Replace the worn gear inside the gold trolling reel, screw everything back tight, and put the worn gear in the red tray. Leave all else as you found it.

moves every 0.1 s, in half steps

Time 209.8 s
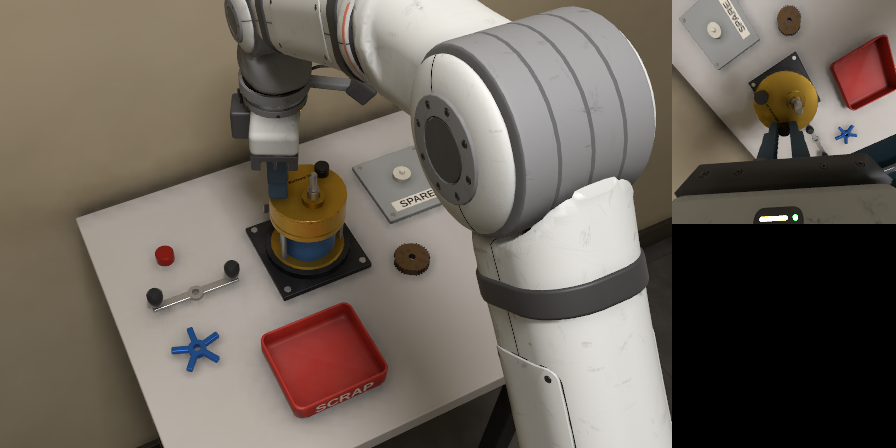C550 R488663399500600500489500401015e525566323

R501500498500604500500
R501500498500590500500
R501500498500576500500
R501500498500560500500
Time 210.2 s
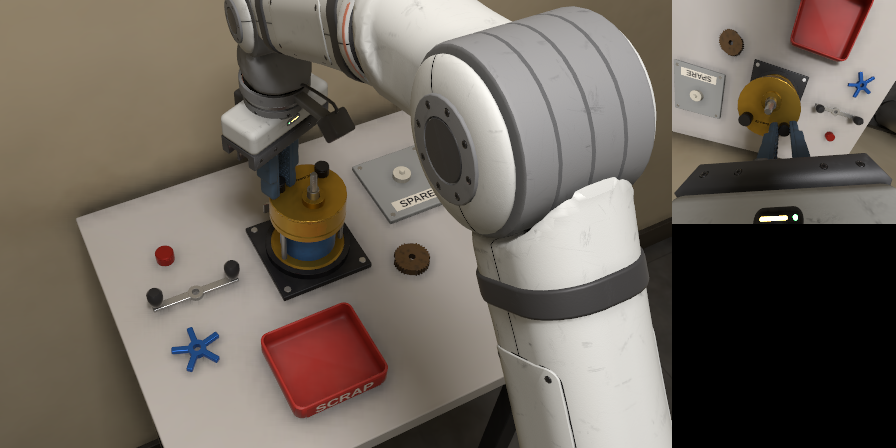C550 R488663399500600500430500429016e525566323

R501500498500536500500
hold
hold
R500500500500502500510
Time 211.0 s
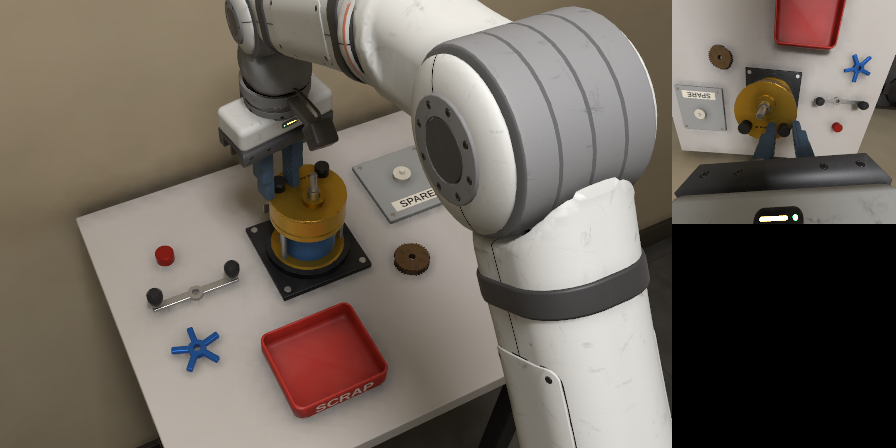C550 R488663398500600500419500441023e525566323

hold
R500496500
R500478500
R499462497500492500540
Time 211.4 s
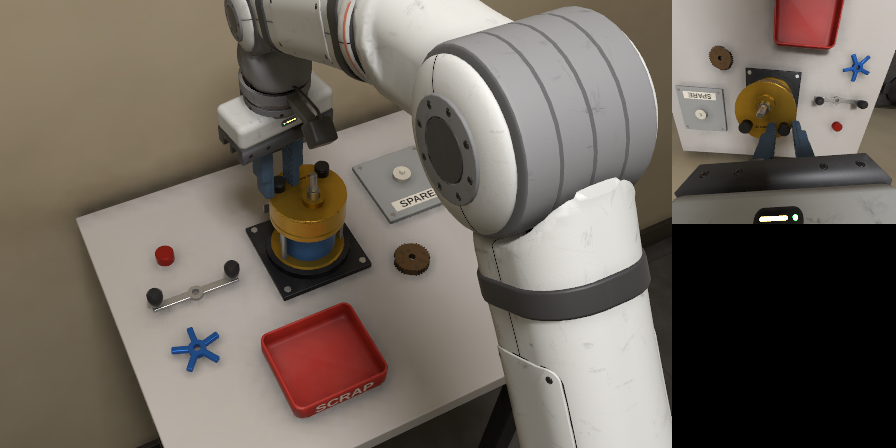C550 R488663398500600500419500441023e525566322

R493460486500452500540
R485472471498412499540
R473486450501392498532
R464498435500388500500
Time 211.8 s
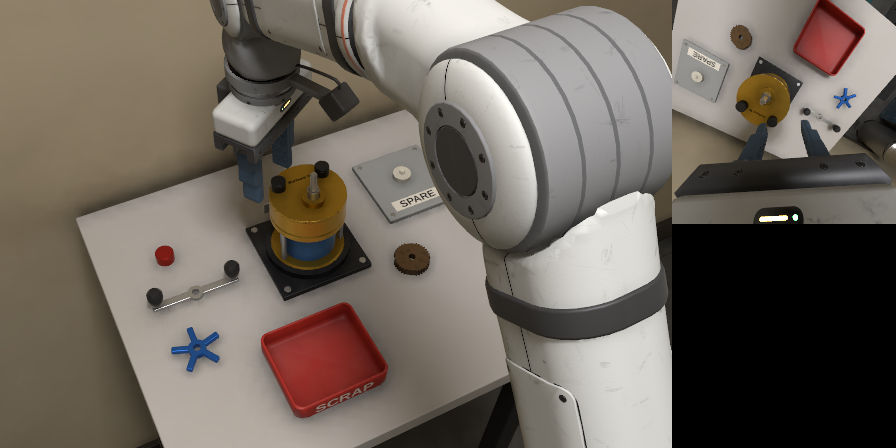C550 R485656394500600500452500413048e525562317

R459512423500388500500
R457524422498388499500
R457532422498388499500
R458542425500388500500
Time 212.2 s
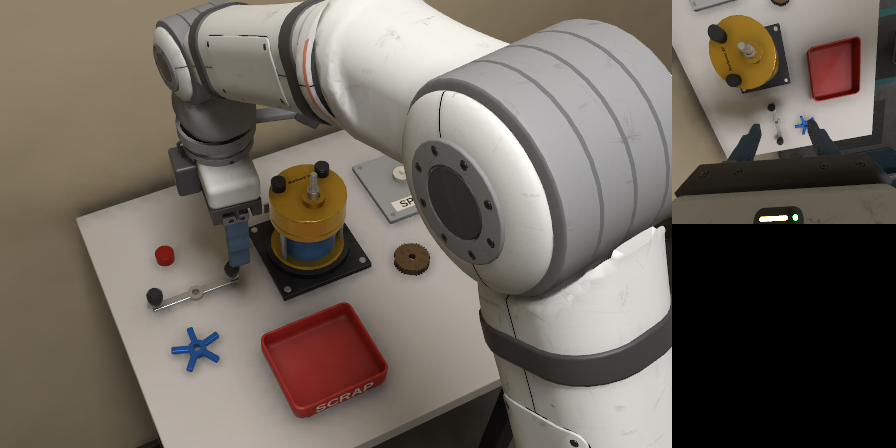C550 R475660376500600500542500409066e522559309

R463554432499388502500
R468562441498388499500
R475568455498388499500
R483568470500388500500
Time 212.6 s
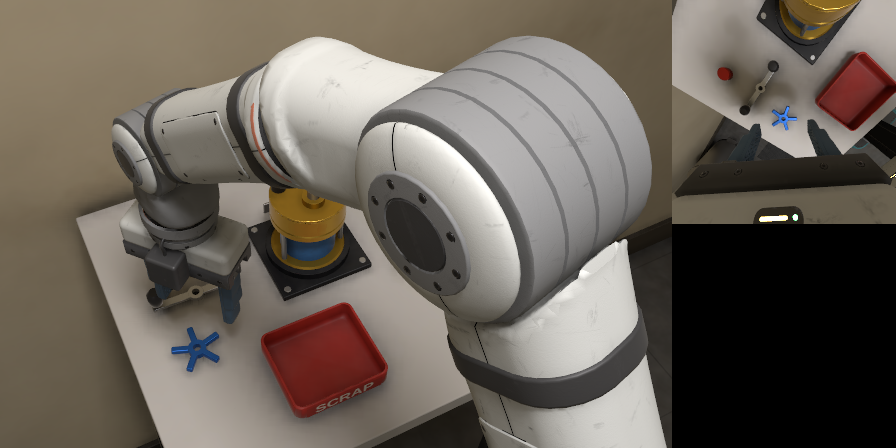C550 R468673363501600500596500471066e517560307

R492556483499388502500
R497538492499396502500
R499520497500434500500
R500506500500476500500
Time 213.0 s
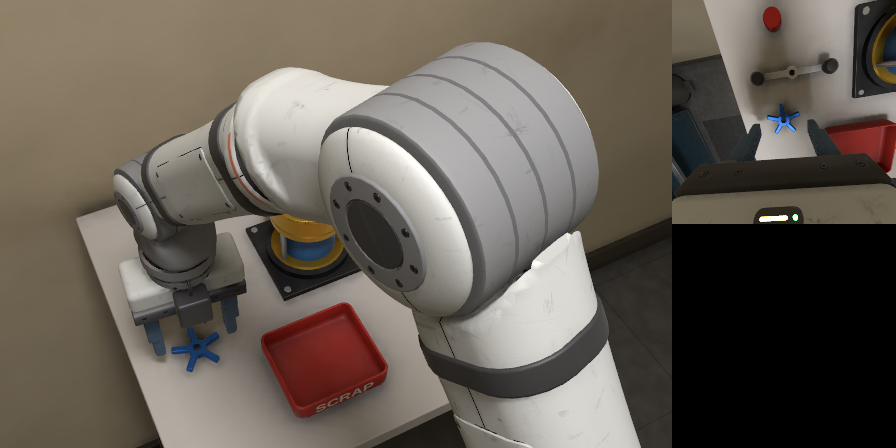C550 R467682361500600500592500539066e514562310

hold
hold
R500518500
R500534500
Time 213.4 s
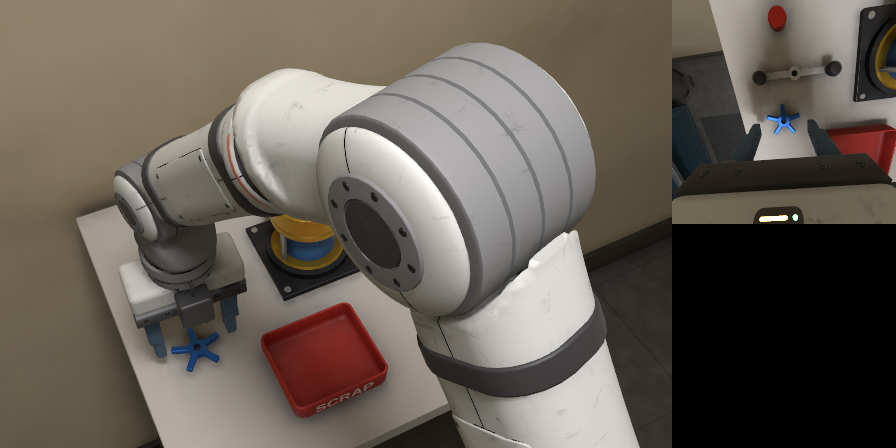C550 R467683361500600500591500541066e513563310

R500536500
R500522500
R500510500
hold
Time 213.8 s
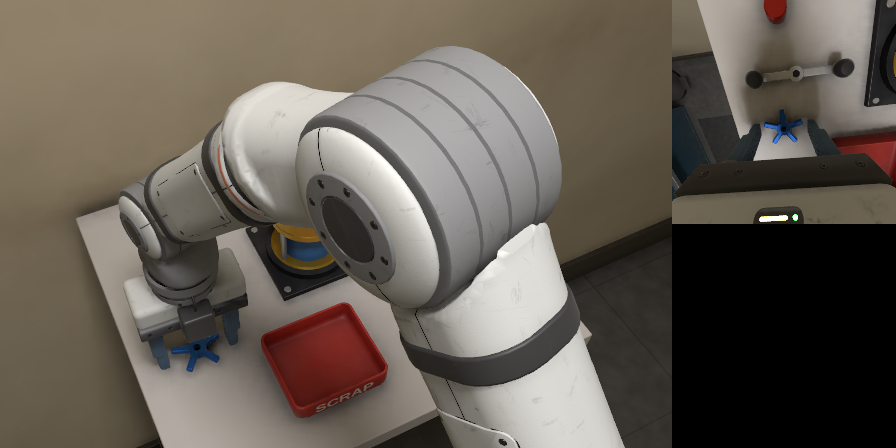C550 R467689361500600500592500540066e511565313

hold
R501498498500500500460
R500500500500500500460
R500500500500500500460
R500500500500500500460
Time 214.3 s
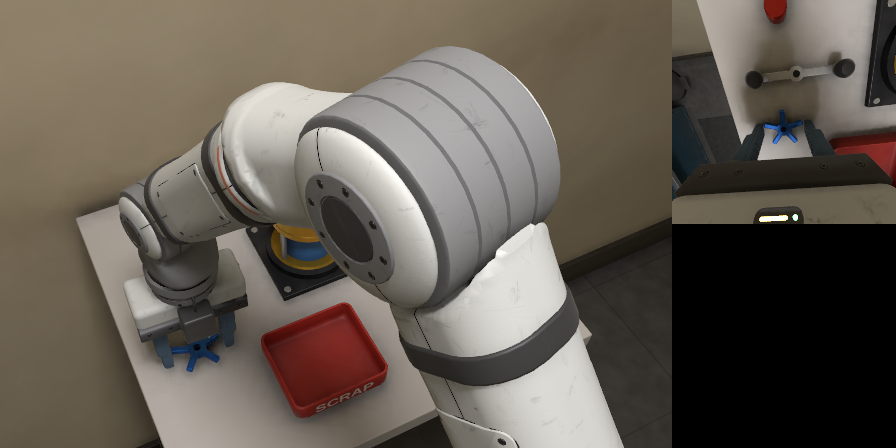C550 R467689361500600500592500540055e511565313

R500498500500500500460
R500498500500500500490
R500500500500500500490
R501500498500500500490
hold
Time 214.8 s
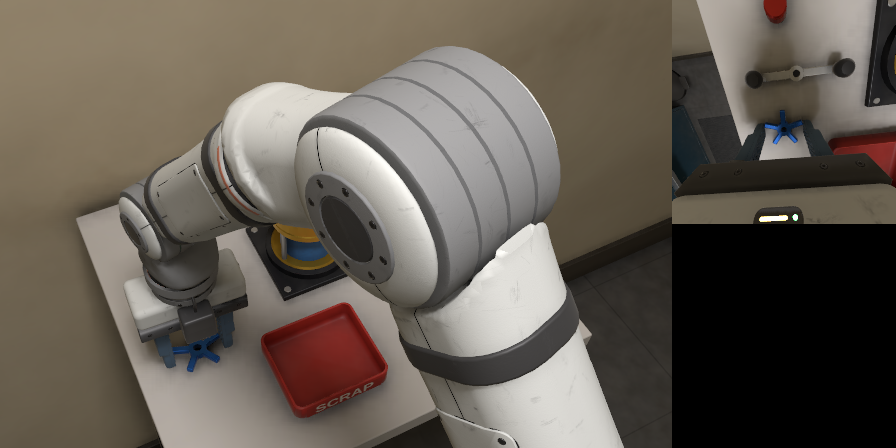C550 R467689361500600500592500540054e511565313

hold
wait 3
R500486500
R499470502500492500500
R501452503500454500500
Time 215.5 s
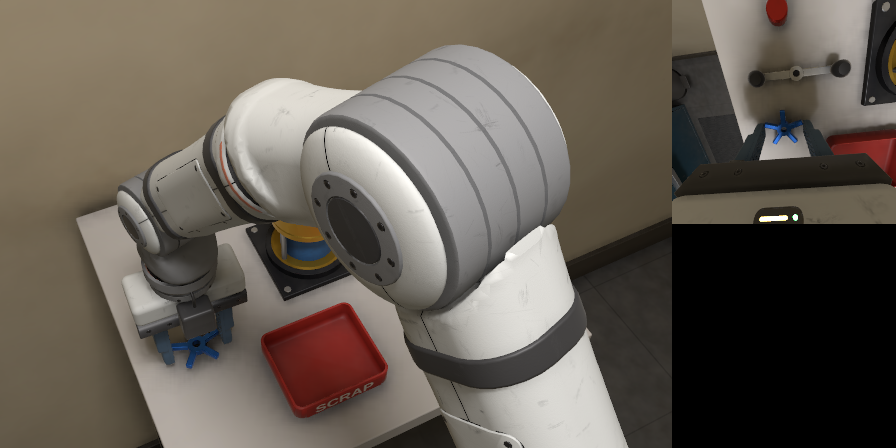C550 R467686361500600500591500542054e512564311

R506438505501412498500
R514420513500390500500
R520408523500386500500
R532410535500388500500
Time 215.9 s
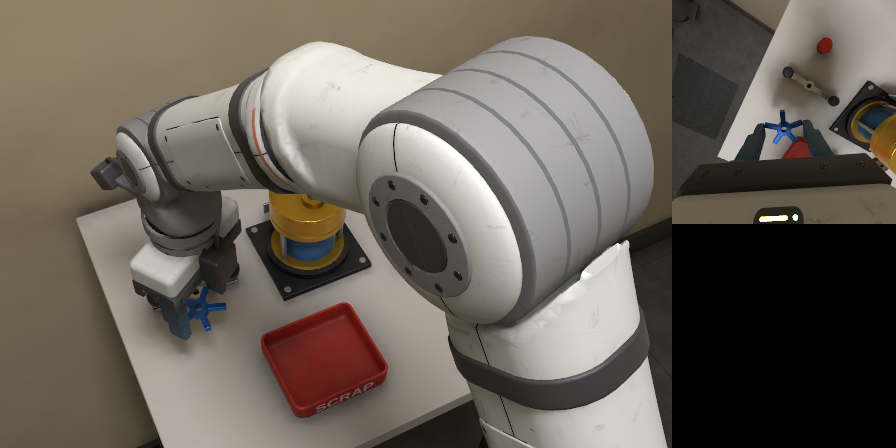C550 R469670364500600500538500592054e519558306

R541418545501388498500
R550428554501386498500
R554436558501386498500
R559448563500386500500
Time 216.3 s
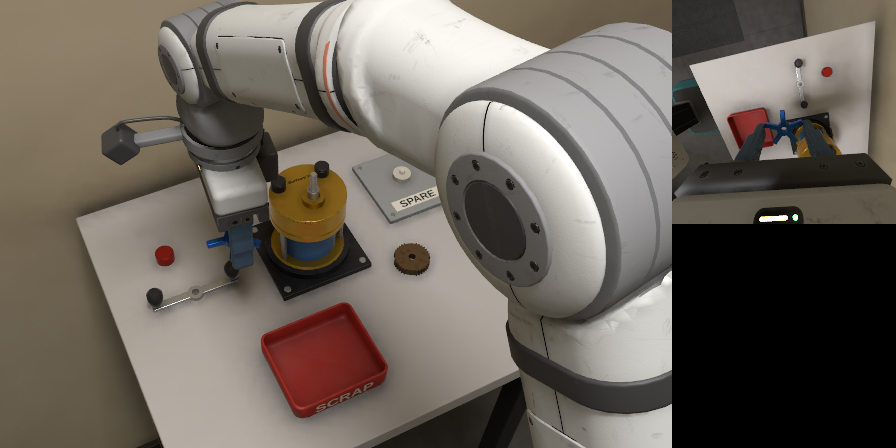C550 R480654375500600500457500590054e526556305

R563458569500386500500
R565472570501386498500
R562484566501386498500
R549502551500386500500
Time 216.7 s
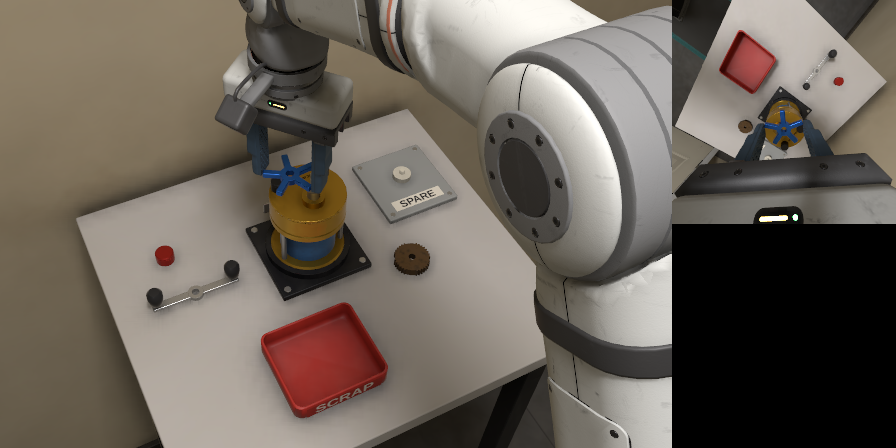C550 R491647388500600500407500538054e531557311

R532516535500394500500
R516522518501434498500
R505518504501476498500
R500510500
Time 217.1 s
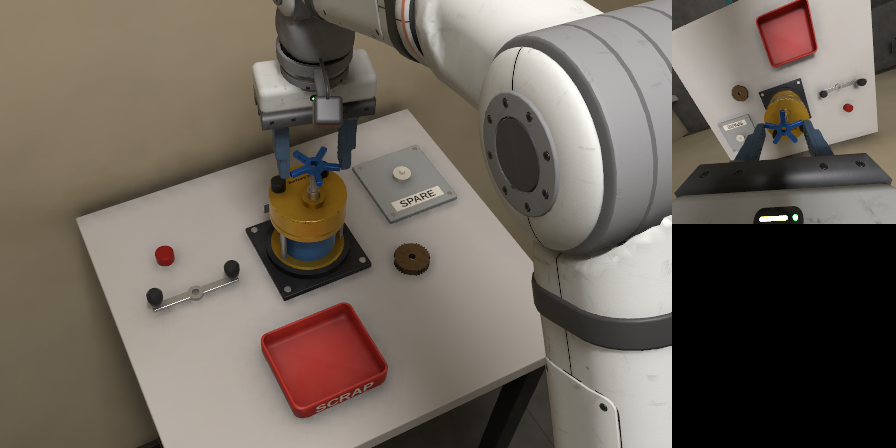C550 R497651394500600500403500478054e531559315

hold
R500500500
hold
hold
R500502500
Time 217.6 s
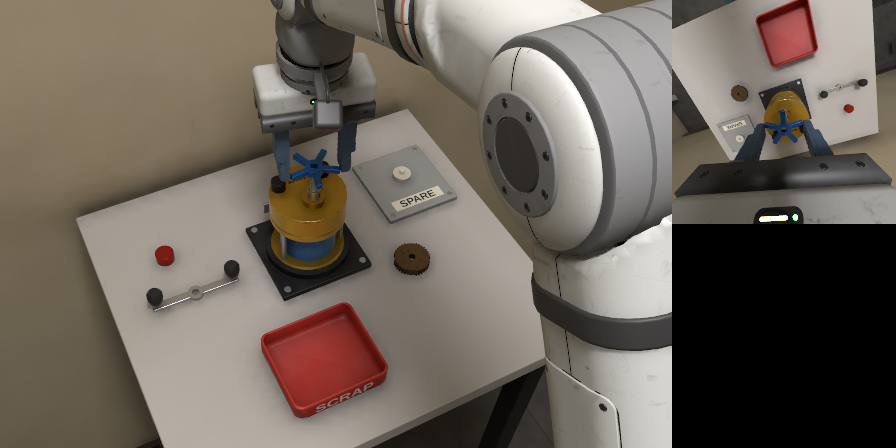C550 R497651394500600500403500478054e531559315

R500504500
R500506500
R500508500
hold
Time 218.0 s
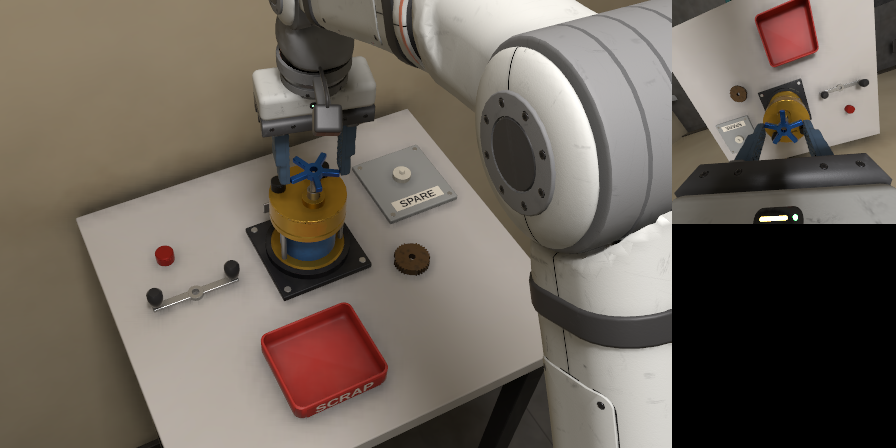C550 R497653394500600500403500478054e531559315

R500504500
hold
hold
R500514500
